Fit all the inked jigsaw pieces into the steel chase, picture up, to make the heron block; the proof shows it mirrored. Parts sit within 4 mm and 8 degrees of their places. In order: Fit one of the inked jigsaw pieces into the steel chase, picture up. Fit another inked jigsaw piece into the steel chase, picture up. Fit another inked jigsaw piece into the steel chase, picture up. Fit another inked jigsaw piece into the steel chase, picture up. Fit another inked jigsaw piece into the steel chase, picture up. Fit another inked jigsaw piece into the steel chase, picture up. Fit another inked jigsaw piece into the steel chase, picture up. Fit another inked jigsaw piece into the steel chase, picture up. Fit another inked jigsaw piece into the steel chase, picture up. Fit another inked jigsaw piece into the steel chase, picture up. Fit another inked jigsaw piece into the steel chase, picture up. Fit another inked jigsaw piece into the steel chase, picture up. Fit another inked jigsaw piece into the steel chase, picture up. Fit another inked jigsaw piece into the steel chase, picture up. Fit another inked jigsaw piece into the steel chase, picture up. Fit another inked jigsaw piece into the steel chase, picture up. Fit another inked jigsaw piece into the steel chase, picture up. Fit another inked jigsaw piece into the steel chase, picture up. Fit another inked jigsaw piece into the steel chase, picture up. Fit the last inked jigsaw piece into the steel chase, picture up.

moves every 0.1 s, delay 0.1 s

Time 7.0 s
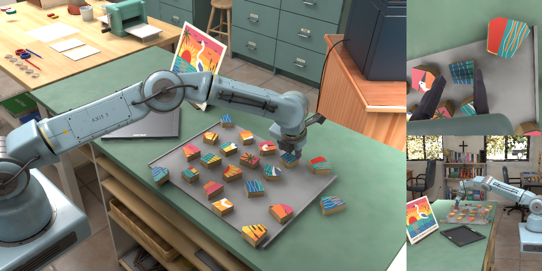C536 R570680467525594523569500427049e478614450

R500510500
R499507501500500500487
hold
hold
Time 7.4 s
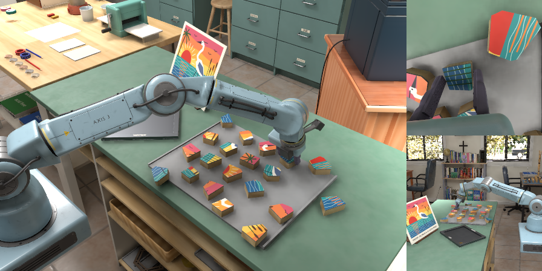C536 R570684467525594523569500427043e478616450

hold
hold
hold
R500499500500500500492
R500495500
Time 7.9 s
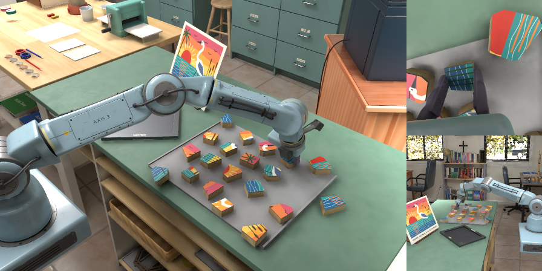C536 R570684467525594523569500427041e478615450

R500490500
R500483500
R499479501
R495480502500498500500
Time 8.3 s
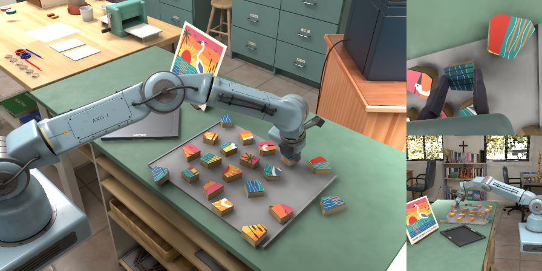C536 R570679467525594523569500427040e477612450

R489484504500495500500
R475489509500488500500
R461493514500481500500
R449497518500476500500
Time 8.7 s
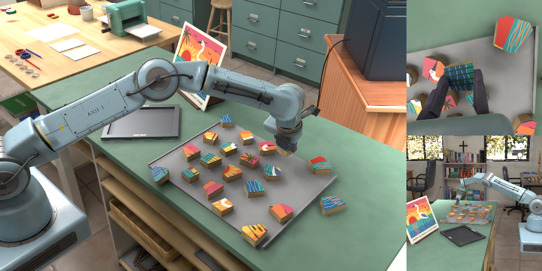C536 R560672471521594527580499440040e471599453

R442500521500472501500
R439500522499471501500
R439500522499471501500
R439500522500470501500
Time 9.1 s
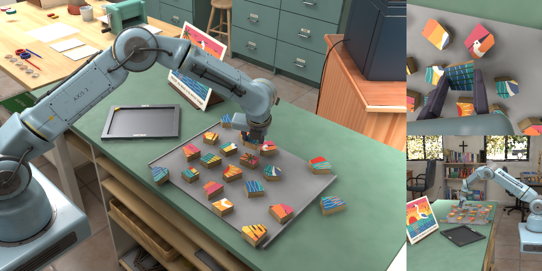C536 R537672479510594532596499474040e459582455

R440500521500470501500
R440501522500470501500
R439501523500470501500
R439500522500470500500
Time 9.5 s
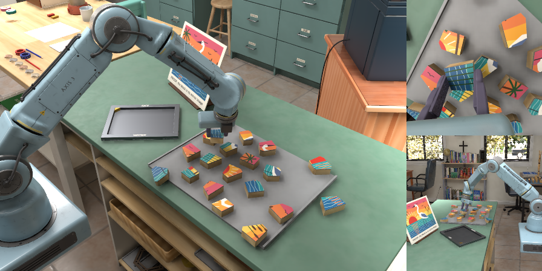C536 R510672488494594534598500519040e450572455

R439500522499470500500
R440500521499471501500
R440501522500471501500
R440500522500471500500
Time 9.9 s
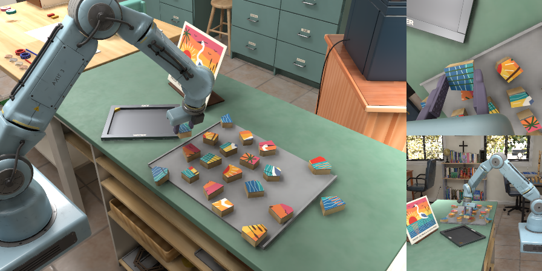C536 R480672499478594527577500564040e440566457

R440500522500470500500
R440500522499470501500
R441500522499471501500
R439500522500471500500
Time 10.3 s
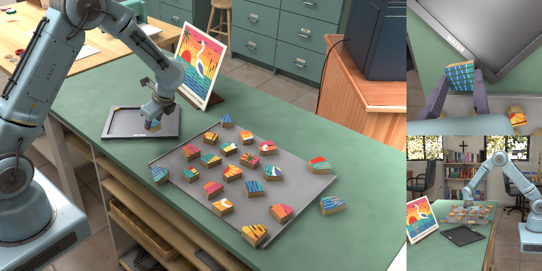C536 R457672507469594515546500589040e430563462

R442500521500472500500
R447503519500474500500
R456506516500479500500
R470508511500486501500
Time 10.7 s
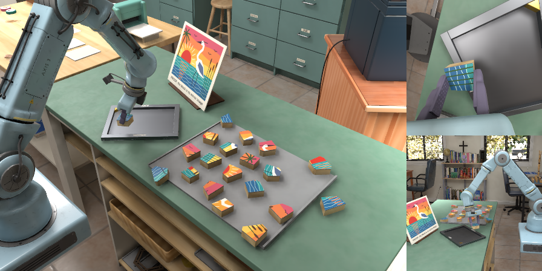C536 R432673516466594502506500600040e422563468

R484509506500492501500
R495508502
R499506500
hold
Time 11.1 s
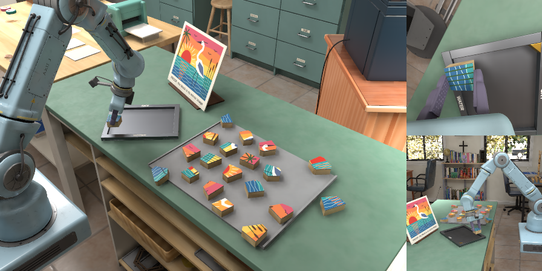C536 R426676518465594498496500600040e421565471

hold
R500500500
hold
R500501500
R499506500
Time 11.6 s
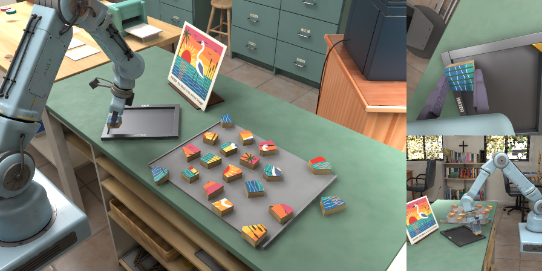C536 R426677518465594499496500600040e422565471

R498510499500501500500
R498510499
R500508500
R500508500
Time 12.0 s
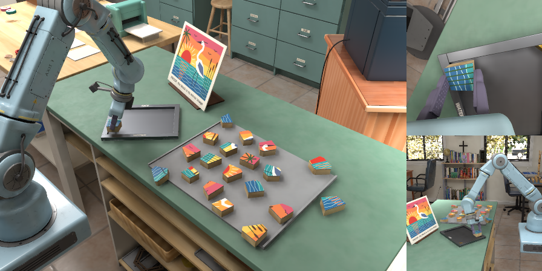C536 R425681517465594499497500600040e423567473

R499508499
R499507498
R499505499
R499503499
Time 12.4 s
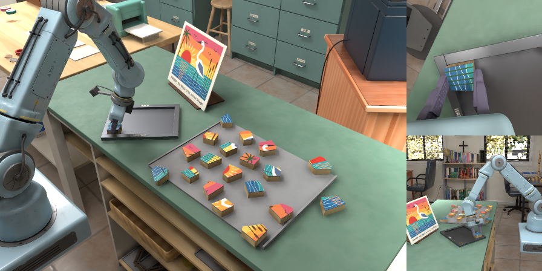C536 R425684517465594499497500600040e424568474

hold
hold
hold
R499500500500500500510
R499500500500500500505
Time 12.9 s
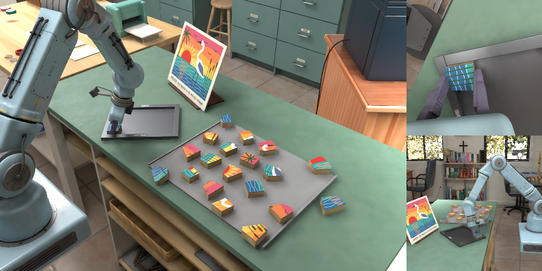C536 R425684517465594499497500600041e424568475

hold
hold
R501499500
R501497501
R500493501
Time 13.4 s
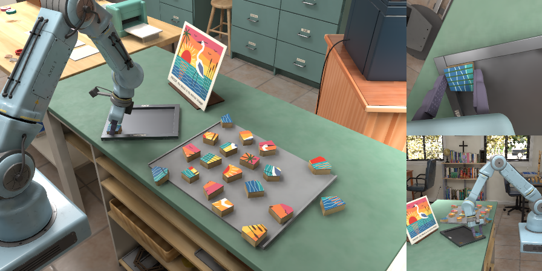C536 R425684517465594499497500600046e423568474

R499489500
R502484499500501500506
R506479497500502500500
R517478492500504498500
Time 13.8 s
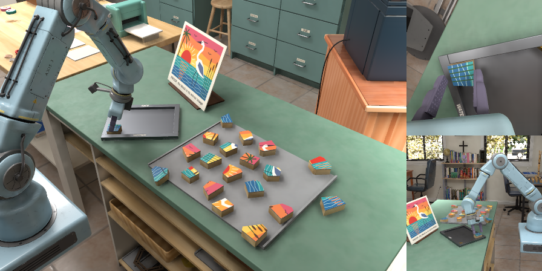C536 R426677517465594500498500600052e421564471

R530484484500506496500
R542491478499509495500
R552497474499511494500
R556500473499512494500
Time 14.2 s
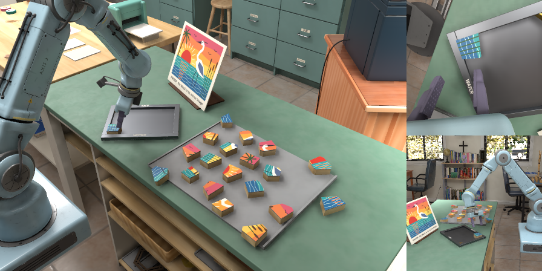C536 R440672509471596502509500600052e424561464

R557500472499513494500
R555500472498513493500
R556500471498513493500
R557500472498512493500
